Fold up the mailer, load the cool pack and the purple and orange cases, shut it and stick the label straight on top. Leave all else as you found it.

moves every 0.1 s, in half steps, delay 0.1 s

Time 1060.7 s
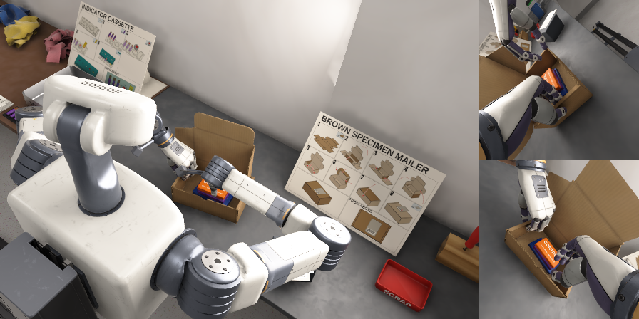C546 R497751457500600500505500600019t515530624i521564625m504564625r488565622l472567609e562704381 L469765482505600509413500550004t516463624i520443625m505445624r488446621l473447609e369705471

hold
hold
hold
hold
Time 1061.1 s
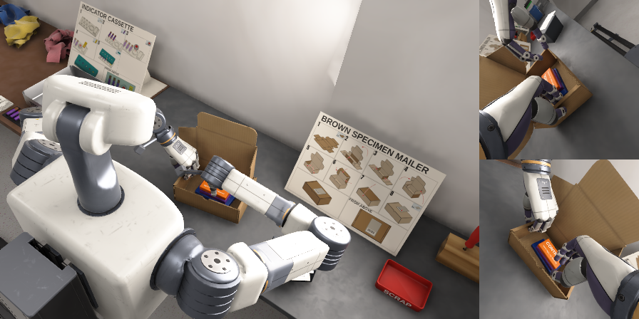C546 R496751457500600500505500600019t515530624i521564625m504564625r488565622l472567609e562704381 L470765483505600509414500551004t516463624i522443625m505445624r488446621l472447609e371706472

Lt499481493i498512496m500505498
Lt500494498i499504499m500502499r500501500
Lt500501500i500499500m500499500r500499500l500499500
Lt500503500i501497500m500497500r500497500l500496500
Lt500505500i501495500m500495500r500496500l500494500
Lt499506500i500494500m500493500r500491500l500488500
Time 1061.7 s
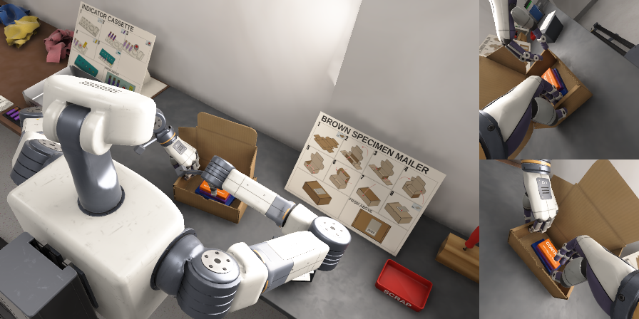C546 R497751457500600500505500600019t515530624i521564625m504564625r488565622l472567609e562704381 L470765482505600509414500551009t516466624i522441626m504442625r488444621l472445609e371706472

hold
Lr500494501l500492500
Ll500497500
Lm500499501
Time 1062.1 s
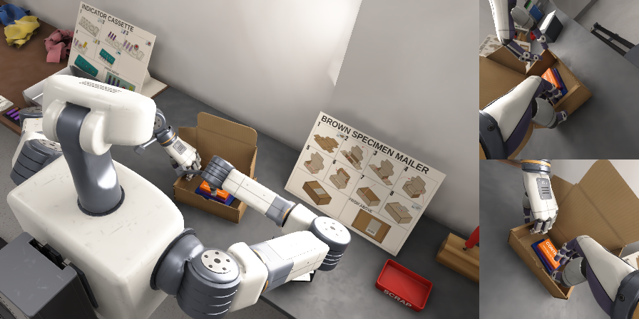C546 R496751457500600500505500600019t515530624i521564625m504564625r488565622l472567609e562704381 L470765482505600509414500551020t516471624i522436626m504436625r488436621l472434609e371706472

R501500504500498500500e501492502 L500494500
R504508526500486500500e500486508 L500466502
R508516551500474500500 L495438505498496500500
R511522563500468500500 L467438515487482503500
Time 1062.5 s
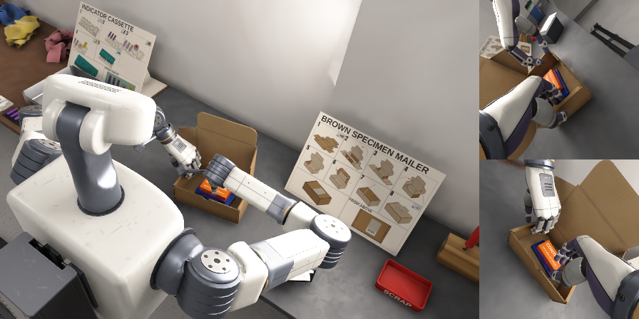C546 R497752460500600500499500600019t515530624i521564625m504564625r488565622l472567609e562702382 L470761483505599509414500551021t516471624i522435626m504435626r488435622l472433609e371705472

R510524560502468500500 L434458525473466508500
R506538543502478500500 L408472537464454512500
R502550523500488500500 L400480539462448511500
R500554506 L413480542459442506500
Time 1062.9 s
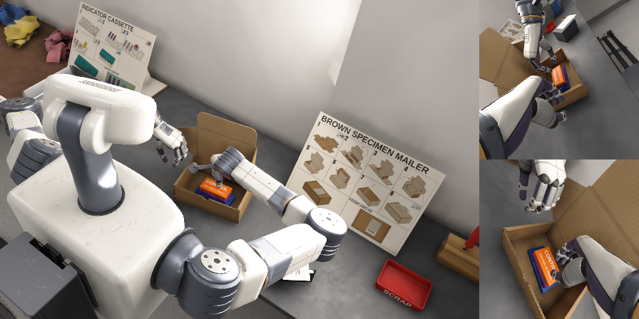C546 R499758471500600500481500598019t515530624i521564625m504564625r488565622l472567609e560701385 L456753487500600491404502528021t516471624i522435626m504435626r488435622l472433609e362697470

R500546500 L433478545458440502500
R500538498502500500500 L458478543462444497500
R500532500e497512497 L478482540467448492500e476476488
R502526499 L490482539468448488500
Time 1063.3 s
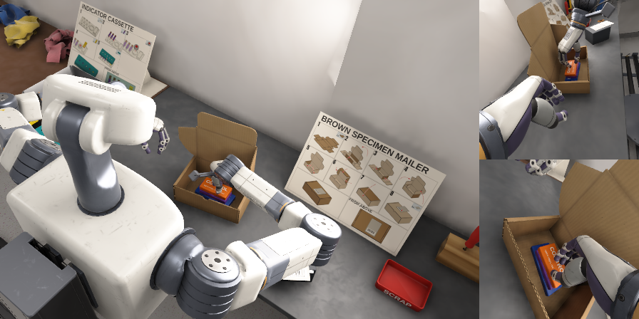C546 R498766471500600500480499598020t515529624i521564625m504564625r488565622l472567609e558706385 L445748495509593466401505488021t516471624i522435626m504435626r488435622l472433609e351690465

L498482543468446486500
L501484546467444485500
L501484544467444485500
L502486540470448486500
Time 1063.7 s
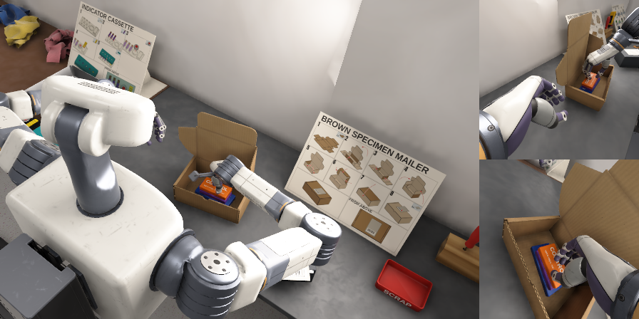C546 R498766471500600501479499598020t515529624i521563625m504564625r488565622l472567609e558705385 L444743502533582453413507451021t516471624i522435626m504435626r488435622l472433609e348687463

L508486541474452487500
Rt500501501i500502500 L521488547476456490500
L538490555480462491500
L559494560487474495500
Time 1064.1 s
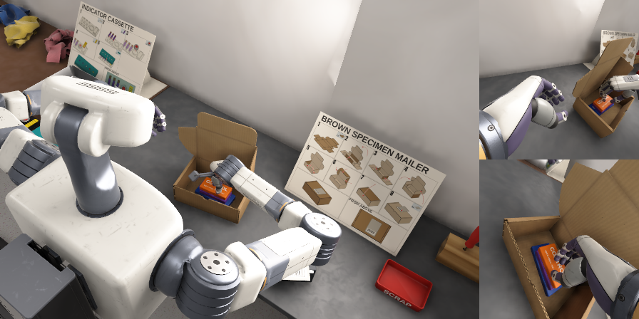C546 R498766471500600500479499598020t515529624i521564625m504564625r488565622l472567609e558705386 L448740510555570454434502425021t516471624i522435626m504435626r488435622l472433609e346686462

Rt501500501 L576500560494486499500
Ri500499501 L579502538498494500500e557526537
Ri500499500 L572502510
L565502487
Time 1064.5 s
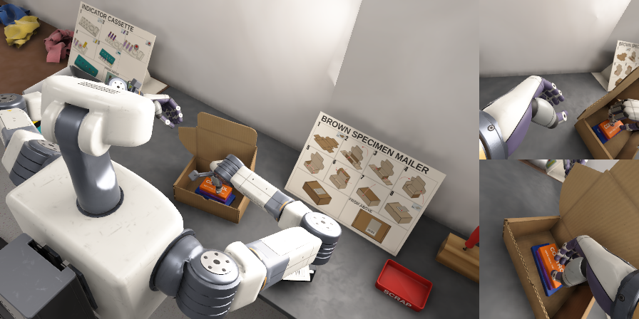C546 R498766471500600500479500598020t515529625i521565626m504564625r488565622l472567609e558705386 L462739519560567456442500419021t516471624i522435626m504435626r488435622l472433609e356693468

L558502475
Rt501500500 L537502483
L516504496
hold
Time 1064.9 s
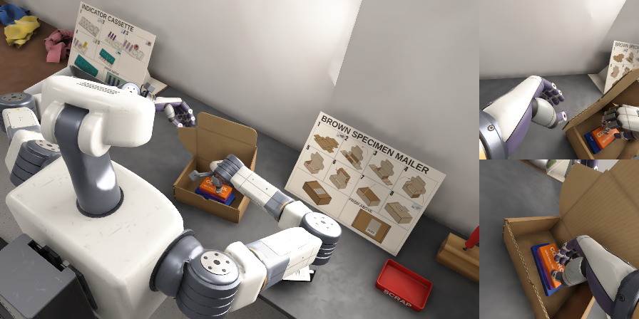C546 R498766471500600500479500598019t515530624i521564625m504564625r488565622l472567609e558705386 L471739515561567457442500419021t516471624i522435626m504435626r488435622l472433609e360694471

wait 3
Rt502500501
L502506507
Ri500500501 L502506509
hold
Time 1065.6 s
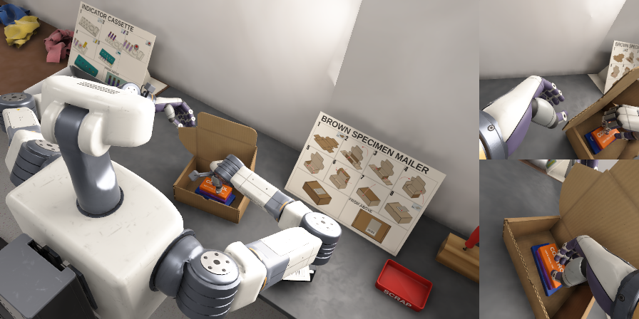C546 R498766471500600500479500598019t515530624i521564625m504564625r488565622l472567609e558705386 L471739515561567457442500419021t516471624i522435626m504435626r488435622l472433609e361694471

R502526499t502499500
hold
Ri500501499
L497502495500498500500t499511501i499489500m500489500r500491500l500489500
Ri500502500 L490504481t499520501i499480500m500484500r500483500l500483501
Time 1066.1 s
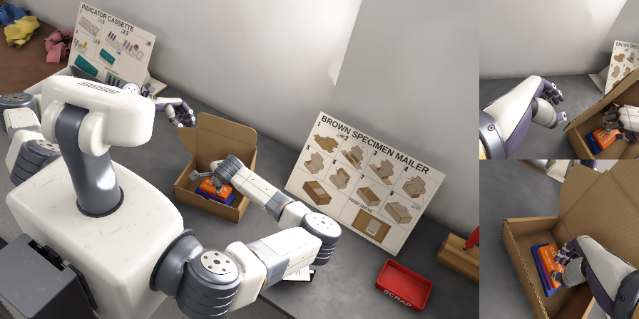C546 R498766471500600501479499598020t515529624i521563625m504564625r488565622l472567609e558705386 L471739515561567457442500419021t516471624i522435626m504435626r488435622l472433609e361694471

L484504467500496502500t500518500r500485500
Rt501502500 L485504461t500513499m500489499r500489500l501492500
Rt501507499i500498500m500499500 L492504459t500508499r500494500l501495499
Rt501511497i500496499m500497499 L502506457498496500500t501508500m500496500
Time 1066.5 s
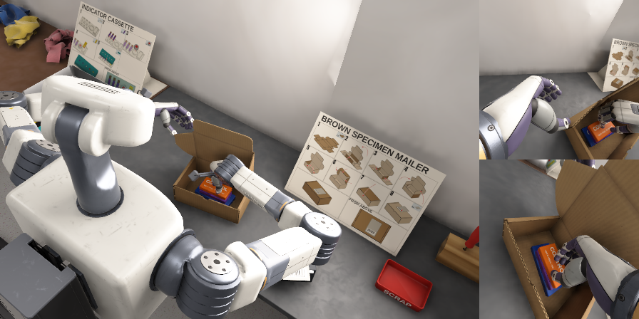C546 R498766471500600500479500598020t515529624i521564625m504564625r488565622l472567609e558705386 L468739508561567459444500417055t514487624i521416626m504418625r488418622l472416610e356691469

L514506460498490500500
Rt501510498m500499500 L523504465500486500500t502507500
Rt501504499 L532502471500484500500
Rt500499501i500500501 L541500477498480500500t503504500
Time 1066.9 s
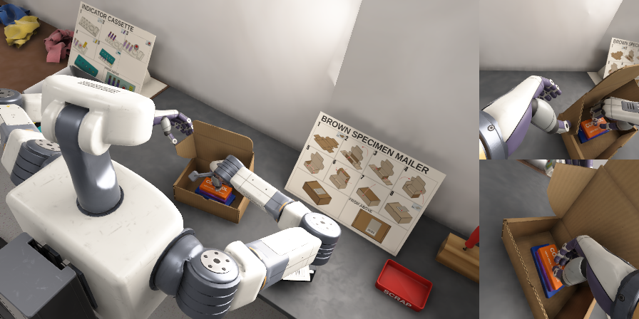C546 R498766472499600501479499598007t516539622i521560623m504560624r488565622l472567609e558706385 L471740501564567463450500414062t514493624i521416626m504415625r488416622l473413609e353688468

Rt500497501i500501501m500502501 L547498485498478500500t503502500
Rt500495502i500502501m500503501 L548496498500476500500t503501500
Rt499494502 L550496506500474500500t503499500
Rt499493502i500503501 L548498514500474500500
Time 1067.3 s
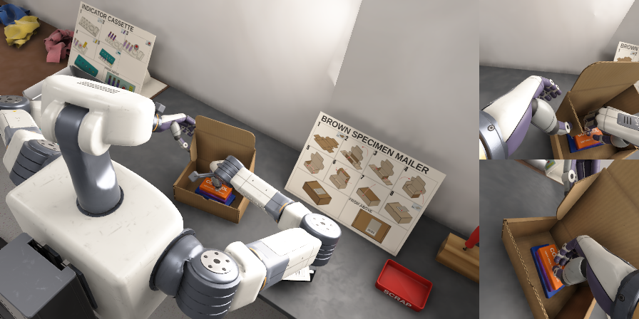C546 R498766472499600502479498598007t516539622i521560624m504561624r488565622l472567609e558706385 L479740498568567472462500407065t515495624i521416626m504415625r488416622l473413609e357694468

L547500520500474500500t502497501
Rt499492502 L540500529500478500500t502496501
Rm500502501 L534502535500480500500
L531504541500484500500t501496500
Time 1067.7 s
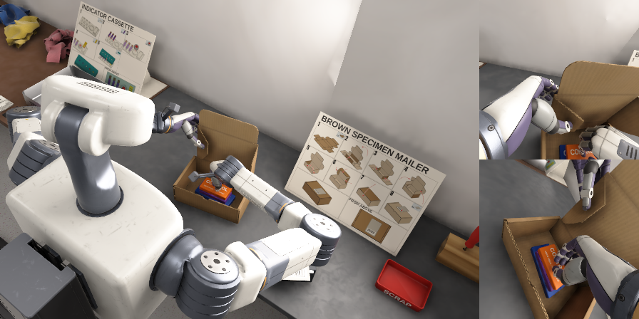C546 R498766472499600502479498598008t516538622i521561624m504562624r488565622l472567609e558706385 L487739503572567483477499403063t516494625i521416626m504415625r488416622l473413609e365704469

L524504535500486500500t501496500
L501504502t501496500
L479504470t501496500
Rt500494502 L462504455502498500500
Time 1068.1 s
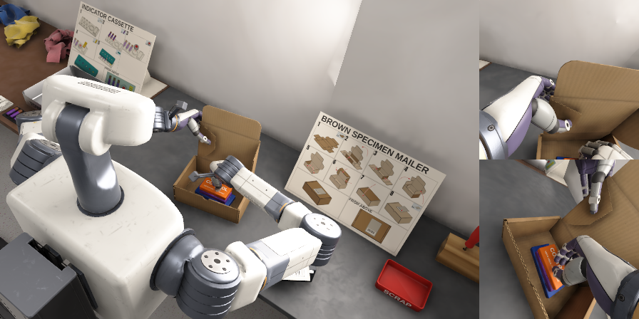C546 R498766472499600502479498598009t516538622i521561624m504562624r488565622l472567609e558706385 L489739505573567488484500401060t516491624i521416626m504415625r488416622l473413609e370708470

L455502458
L448504470500500500500
L440502483498504500500t499500500
L436504490498510500500
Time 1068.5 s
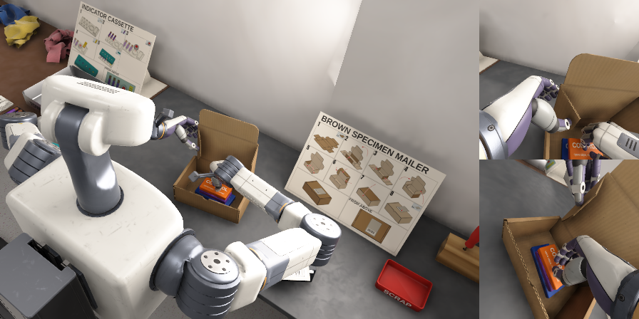C546 R498766472499600502479498598009t516538622i521561624m504562624r488565622l472567609e558706385 L479739498573567489485500401058t516489624i521416626m504415625r488416622l473413609e360705465

L442502494500514500500t499502500
L464502497
hold
hold
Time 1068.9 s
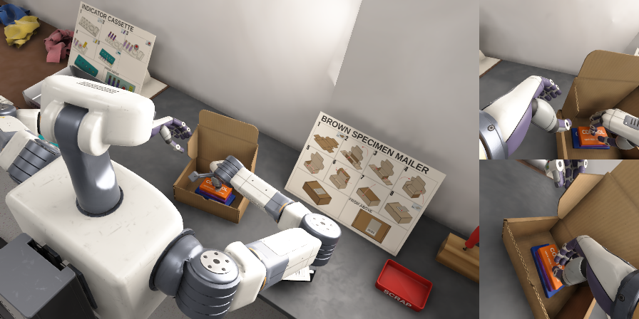C546 R498766472499600502479498598009t516538622i521561624m504562624r488565622l472567609e558706385 L470740496572567484478500402059t515490624i521416626m504415625r488416622l473413609e350696462

hold
hold
hold
L501500502
hold
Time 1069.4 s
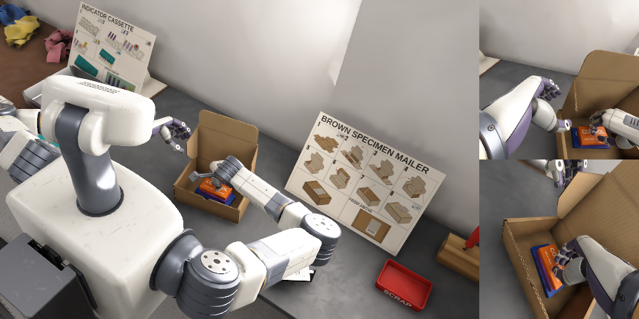C546 R498766472499600502479498598009t516538622i521561624m504562624r488565622l472567609e558706385 L470739496572567484478500402060t515490624i521416626m504415625r488416622l473413609e350696462

hold
hold
R505486495496500499500 L472462505
R506452493t499490502i500506501m500506501r500503500l500503500 L448424510499500504500
R509430496500500502500t499486502i500510501m500510501r500508500l500508500 L453402515498504516500
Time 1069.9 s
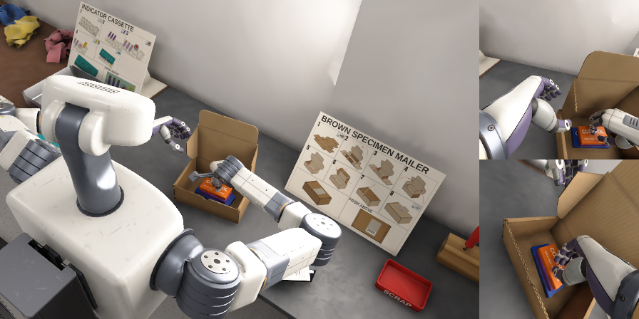C546 R498766471500600500479499598013t516535623i521562624m504563625r488565622l472567609e558705385 L468737496572567484478500402060t515490624i521416626m504415625r488416622l473413609e348693461

R508430492500502506500t500485501i500512501m500512501r500510500l500511500 L474404514497510528500
R517450490501508513500i500510500m500509500r500509500 L498404516498518541500
R528472488499516518500i500505500e525492467 L516402518498522551500
R537490485500520525500e525502457 L535410517498524555500
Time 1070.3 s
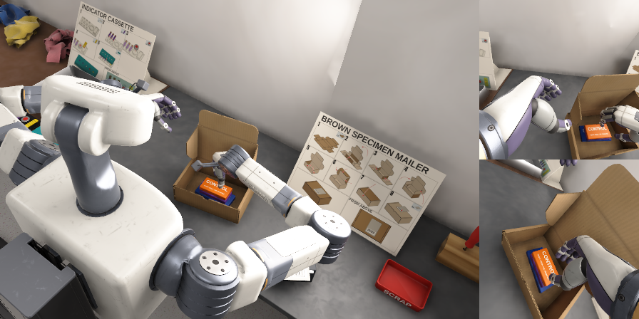C546 R500753470496600501482498598040t515519625i521574625m504575626r488575622l472577609e562700383 L461718499559578480474495404060t515490624i521416626m504415625r488416622l473413609e346681463

R540496481499524529500 L554422514499522553500
R541498477501524529500 L579444507503518546500e660500584
R541496477501526529500 L605466502506512541500e672490570
R541498477501526529500 L622488500510508533500e673482552
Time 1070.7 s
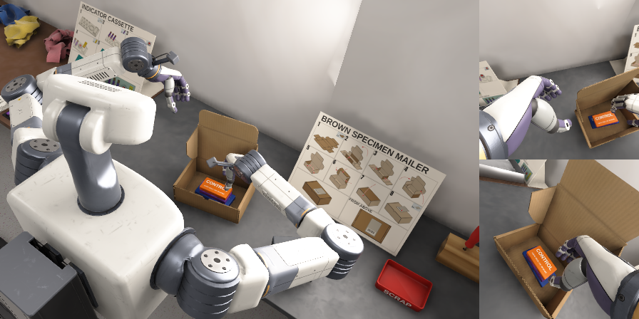C546 R507751466478597503497497600044t515517625i521576625m504576625r488577622l472578609e568701373 L469703502525593473463484408060t515490624i521416626m504415625r488416622l473413609e371685479

R541500477500526531500 L632498500513506530500
R541500477502524532500 L634502501514504528500
R541500477502526532500 L634502499512504528500
R539500477501526529500l500501500 L600502496510504519500
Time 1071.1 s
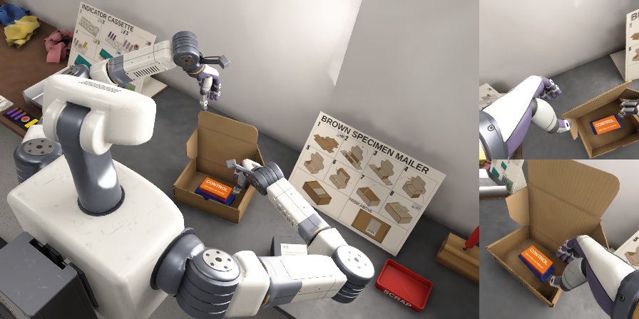C546 R514750462459591509516497599044t515517625i521576625m504576625r488577622l472578609e571704361 L493701502503598479463482409060t515490624i521416626m504415625r488416622l473413609e405680487

R539498477501526529500 L550502498506502510500
R536500478501524529500
R532502479501524527500r500500499 L497502503
R527512484500520525500
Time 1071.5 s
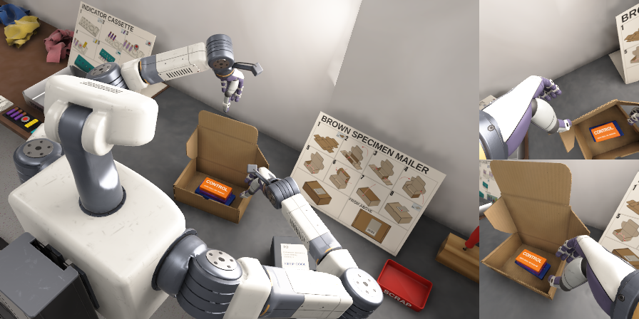C546 R522750458444580519533502594044t515517625i521576625m504576625r488577622l472579609e573706349 L506701502493598483463482409060t515490624i521416626m504415625r488416622l473413609e421677485

R519526488499516520500
R508540494501510513500
R494550500e488522499
R486548505e488520507
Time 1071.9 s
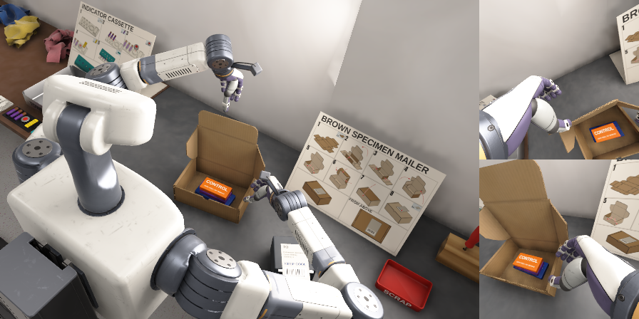C546 R525754455435572526543507590044t515517625i521576625m504576625r488577621l472579609e572709343 L506701502493598483463482409060t515490624i521416626m504415625r488416622l473413609e421677485

R488540505
R496526501
R499518498
Rt498501500i499502500
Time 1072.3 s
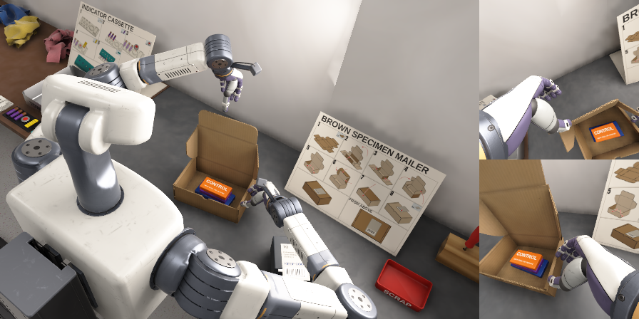C546 R524760456435571527544506590044t516516625i522575625m504576625r488577621l472579609e570712344 L506701502493598483463482409060t515490624i521416626m504415625r488416622l473413609e421677485

hold
hold
Rt497493499i498510500m500507500r500507500l500507500 L481498454504500499500t500493500i500507500m500507500r500507500l500508500
Rt496491499i498512500m500508500r500508500l501507500 L460496405507502496500t500488500i500511500m500512500r500512500l500512500e459506506
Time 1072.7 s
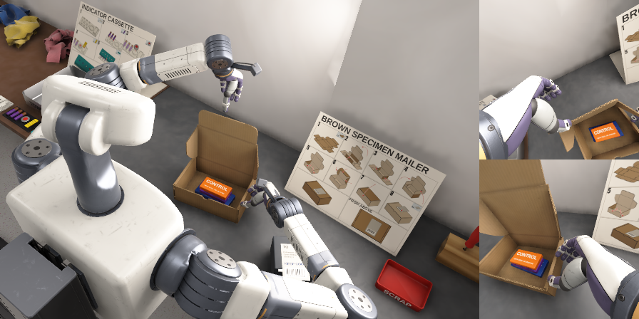C546 R524760456435571527543506590044t517517625i522575625m504576625r488577621l472579609e570712344 L506701502493598483463482409060t515490624i521416626m504415625r488416622l473413609e421677485

Rt496490499i497514500 L450496380510504494500i500512500m500512500r500512500l500512500e448478510
R499512498496502499500t497492500i497515500l500502500 L449502384509506496500t500489500i500512500m500513500r500513499l500512500e452446509
R505500497t499495500i497516500 L458526403507514498500t500490500m500506500r500506499l500505500e457454506
R514486495496504499500t500498500i497515500 L471556427505524497500i500506500m500506500r500506500l500505500e458494504
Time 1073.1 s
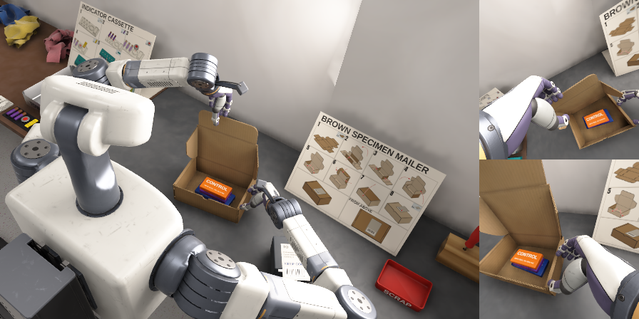C546 R523760456435571527544505590059t513508624i521579625m504584625r488585621l473586609e570712343 L497701481496599490461490409035t515479625i521428626m504429626r488429622l473427609e412673487

R532472489t502502500i499507500 L483590454505536497500t500496500i500504500m500504500l500503500e454538501
R549462479498502500500t502503501i501495501 L488612472505546495500t500498499i500503499m500502499e448568495
R565462473t502503501i502492501 L492624482505552495500t500490497i500507498m500504498e443576490
R569466478501496502500 L495630486505554495500t499499500i500501500m500501500e439572487
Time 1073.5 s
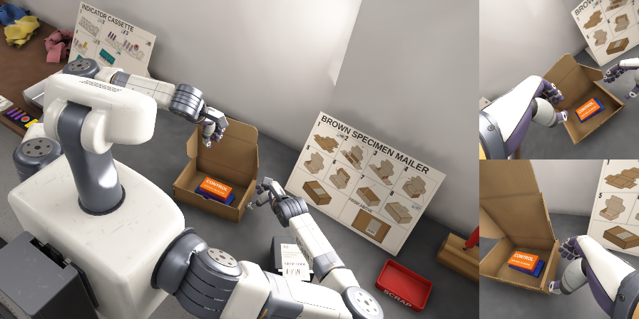C546 R529756454436572527545507589066t514507624i519591625m504584625r488585621l472587609e573708340 L493716471497600496441495420021t516471624i521435625m504435625r488435622l473432609e403678487

R562460507505486503500 L499630496505548495500e446562484
R546452538507476504500 L503628503503540495500e459554483
R526444568511470505500 L505620512501524496500e477548484
R511448579511470505500 L508610518500510498500e493546486
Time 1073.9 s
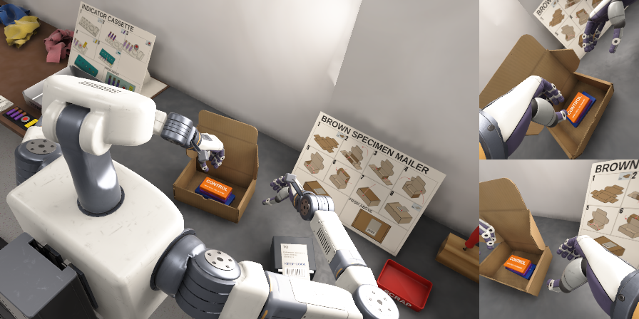C546 R541747454433570524538505592061t515509625i521585626m504584625r488585621l472587609e576700339 L493742469499600500418499443018t515470624i521437625m504436625r488435622l473433609e394691484

R496462575509478504500 L507598520e501540488
R483480566 L508588518
R474494562502496500500 L505568512
R473498557 L503548505
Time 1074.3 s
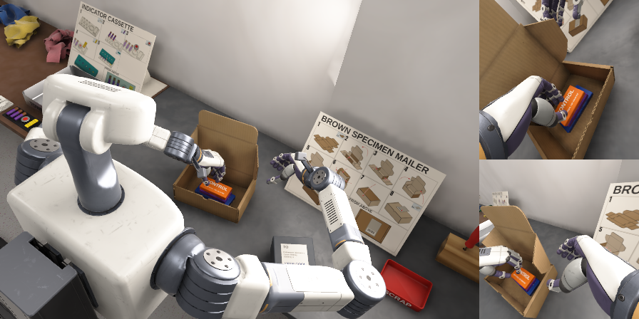C546 R541740468428567517523501597061t515509625i521585626m504584625r488585621l472587609e574703354 L494762473500600500415500447019t515470624i521436625m504436625r488435622l473433609e394699481

R483500537 L500526502
Lt501500500i501499500
R503504505 Lt501500500
hold
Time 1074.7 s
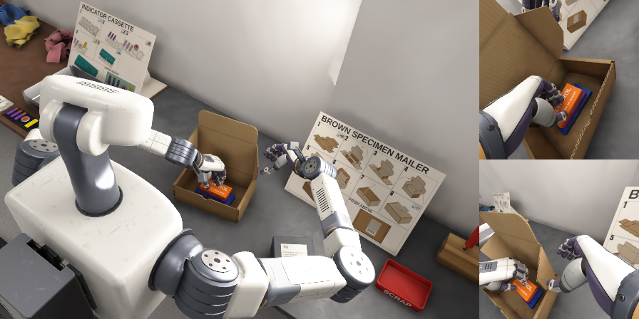C546 R536739476428567517522500597061t515509625i521585626m504584625r488585621l472587609e571703362 L495766473501600500415501447019t514471624i521436625m504436625r488435622l473433609e394701481

Li500499500
Lm499499500
R503502505
R505504505 Lt502499501i500498501
R505504505 Lm500499500
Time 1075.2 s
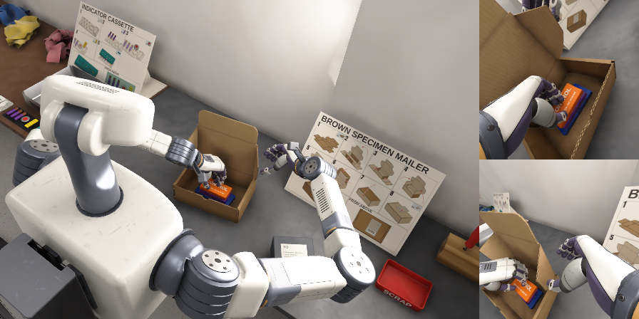C546 R537739476428567517523500597061t515509625i521585626m504584625r488585621l472587609e571704362 L495766473500600500415500447020t514471624i521436625m504436625r488435622l473433609e394701481

R503504505 Lt502498500i499500500m501500500
Lt502493498i500503499m501502499
hold
Lt501495499m500501500
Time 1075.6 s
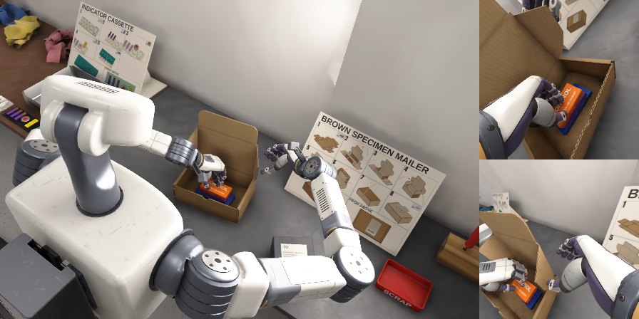C546 R537739476428567517523500597061t515509625i521585626m504584625r488585621l472587609e571704362 L495766473500600500415500447018t514470624i521437625m504437625r488435622l473433609e394701481

R493504502500506500500 Lt501493499i500502500m500501500
R477506500498514500500 Lt502492498i500503499
R465506501498520500500 Lt502492499i500502500
R458502510500522500500 Lt502493499i500501500
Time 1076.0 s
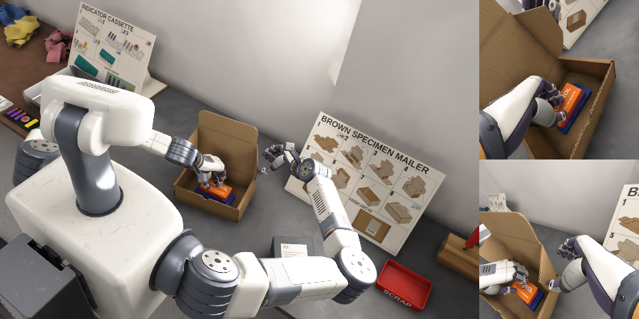C546 R534740476429567521529500596061t515509625i521585626m504584625r488585621l472587609e572703361 L495766473500600500415500447014t514468623i521440624m504438624r488435622l473433609e394701481

R460500521500524500500 Lt501496499
R464498528500524502500 L497520503500500500500t501498500i500498500m500499500
R472498536500524502500e487510526 Lt501500501
R482500541500524502500t501501500 Lt501501501i500497501m500498501
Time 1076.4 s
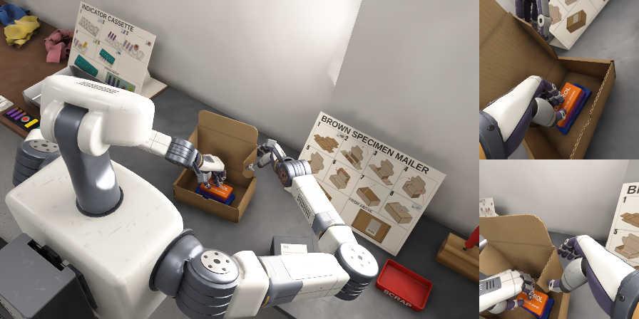C546 R526739480433567532543500590061t514509625i521585626m504584625r488585621l472587609e572701363 L495766473501600500415501447013t515467623i521440624m504438624r488435622l473433609e394701480

R491500545500522500500
R500502548500520500500 L499520504
R506504549500516500500t501502499
R511506548500514500500 Lt501502501
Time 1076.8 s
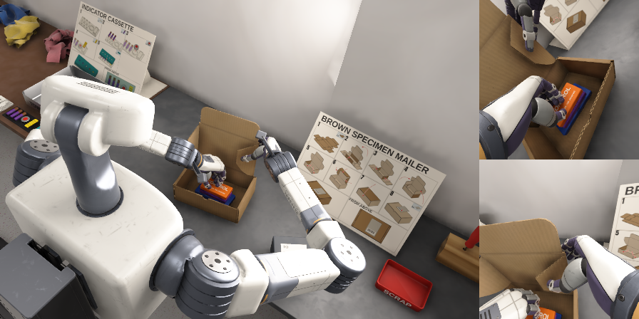C546 R525739488438567541556500583062t514508625i521585626m504584625r488585621l472587609e568705369 L495766473501600500415501447013t515467623i521439624m504437625r488435622l473433609e394701481

R508504525500510500500 Li500497501
R500504484t502503500 Lt500503501
R496504451
R497504437t502503501e518508445 Lt500503501
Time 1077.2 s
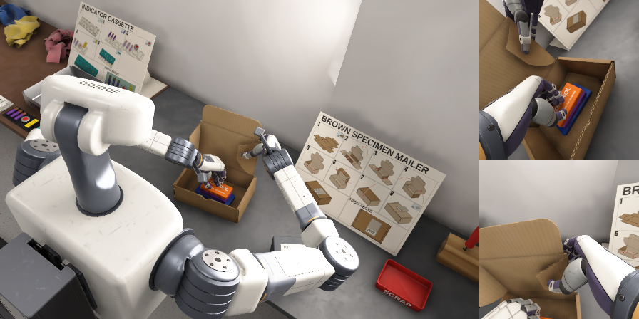C546 R525739489441567545560500580061t515509624i521585626m504584625r488585621l472587609e565708371 L495766473501600500415501447014t515467623i521439625m504437625r488435622l473433609e394701481

R507504440e522498444
R520504443
R532504446498496501500
R538504448498488501500t500499500
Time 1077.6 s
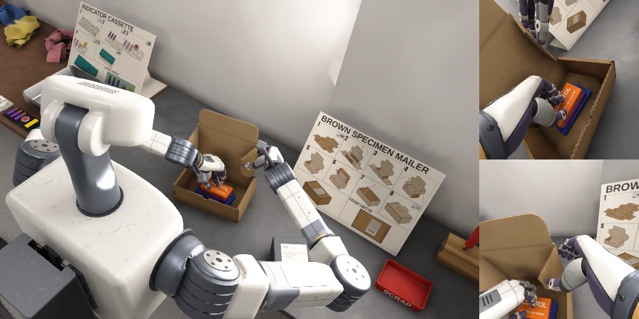C546 R527739477441567545560500580058t516511625i521585626m504584625r488585621l472587609e569708360 L495766473501600500415501447014t515467623i521439625m504437625r488435622l473433609e394701481

R533502459500486500500t499498500
R519502480
hold
hold
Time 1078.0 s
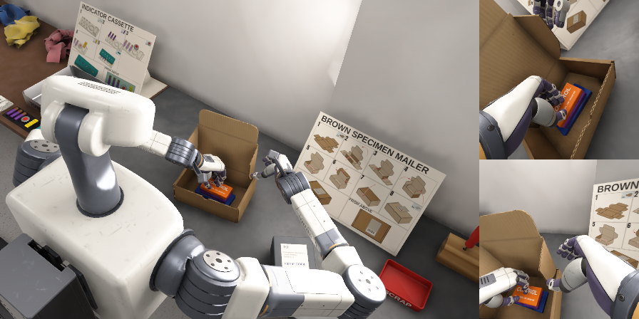C546 R532739470438567541555500584060t515510625i521585626m504584625r488585621l472587609e574703351 L495766473501600500415501447014t515467623i521439625m504437625r488435622l473433609e394701481

hold
hold
R496520476494494500500t500504500i500496500m500495500r500495501l500495500 L493476494
R488536450490490500500 L490432489t500508501i500492501m500494501r500495500l500495501
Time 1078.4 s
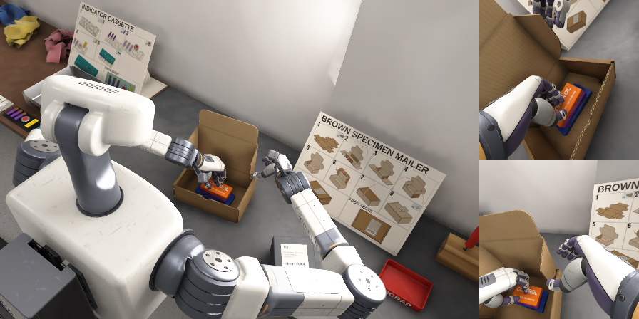C546 R532739469438567541555500584060t515510625i521585626m504584625r488585621l472587609e574703351 L495766473501600500415500447015t515467623i521438625m504437625r488435622l473433609e394701481

R484542432488486497500t500505500i500496500m500495500r500495500l500496500e512482462 L495390486500496500500t500515501i500485501m500486501r500487500l499487501e496450516
R480542431488486497500t500504500i500496500m500496500r500495500l500496500 L494376484500488502500t500520500i500481500m500486500l500483500e506446518
R479546453490490498500t500504500i500495500 L495370488497474503500i500485500m500486500r500486500l501488499e522444518
R474556479494494499500t500504500i500498500m500499500 L497366497497460505500i500492499m500491499r500491499l501492499e539444518
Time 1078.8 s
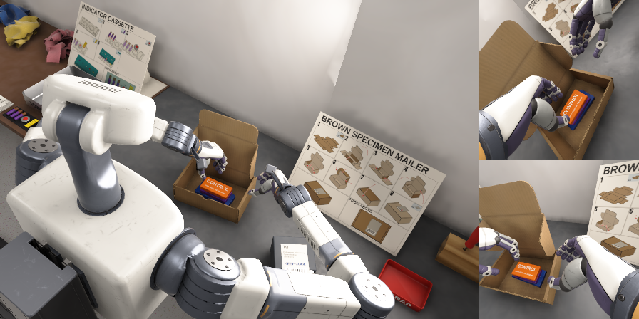C546 R528748456436571530547506588049t516515625i521579626m504578625r488578622l472580609e576701344 L493745470500600499418500442047t515485625i521421626m504423626r488423622l472418610e393694483

R475560500t500513498i500493499m500496499 L500362502495452505500e551438517
R478558507t500504499i500496499m500498500 L501362504494450507500e558438515
R482544506t499498500i501500500m500500501 L502366507494452507500r500499500e564432510
R491532502m500502501 L504376516494454507500
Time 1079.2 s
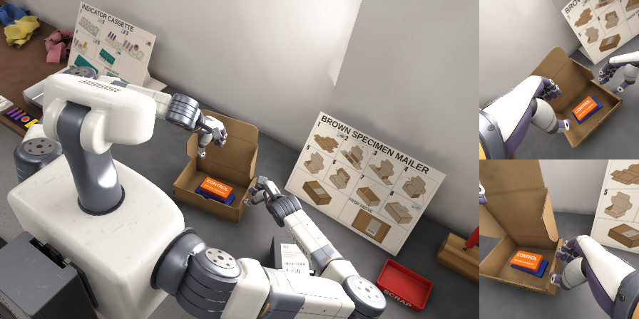C546 R524759456436572527546507589036t516523624i521573625m504575625r488577622l472579609e574706345 L493718471498600495441495420059t515490624i521416625m504416625r488416621l473413609e401682486

R496520499i500503501m500501500 L515406537492464506500
Rt500498500i499502500 L527438565492476506500
R499504504 L539472592493488504500
L545494608493496504500
